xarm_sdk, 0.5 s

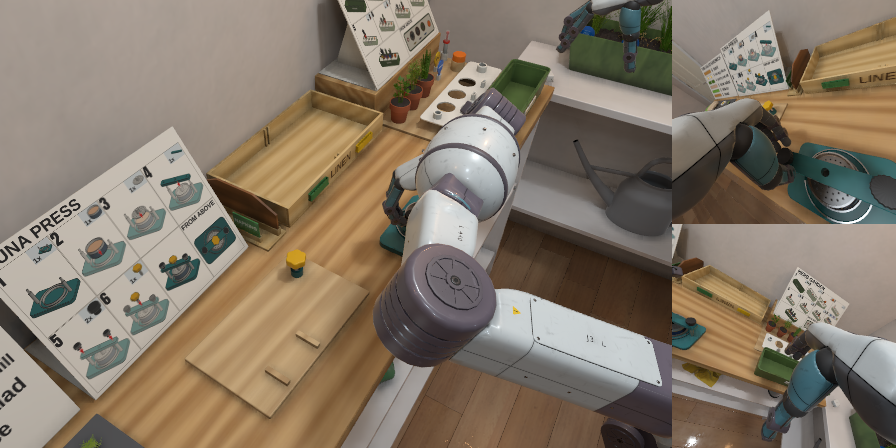R 589 -339 1225, 0 0 -100, 100 0 0, 119, tips 21 -14 152, 30 130 154, 6 130 155. L 712 121 1013, -1 1 -100, -62 -79 0, 34, tips 21 -31 153, 34 -85 155, 9 -85 155. Camera 316 822 1756, 47 -54 -70, -76 -65 0
right.set_servo_cartesian([588.8, -338.5, 1225.1, -179.9, -0.1, 90.0])
right.set_gripper_position(850)
right.move_thumb(21.3, -13.5, 151.9)
right.move_index(29.9, 129.6, 153.6)
right.move_middle(5.8, 130.3, 154.5)
left.set_servo_cartesian([712.2, 120.5, 1012.6, -180.0, 0.6, -38.1])
left.set_gripper_position(242)
left.move_thumb(21.1, -30.8, 153.2)
left.move_index(33.6, -84.9, 154.8)
left.move_middle(9.0, -85.4, 154.9)

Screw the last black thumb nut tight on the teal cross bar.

right.set_servo_cartesian([587.2, -337.4, 1226.3, -180.0, 0.0, 90.0])
right.move_thumb(21.3, -13.4, 152.0)
right.move_index(30.0, 129.5, 153.6)
right.move_middle(5.7, 130.2, 154.5)
left.set_servo_cartesian([711.7, 121.2, 1012.7, -180.1, 0.4, -38.1])
left.set_gripper_position(240)
left.move_thumb(21.4, -31.4, 153.9)
left.move_index(33.4, -85.7, 154.8)
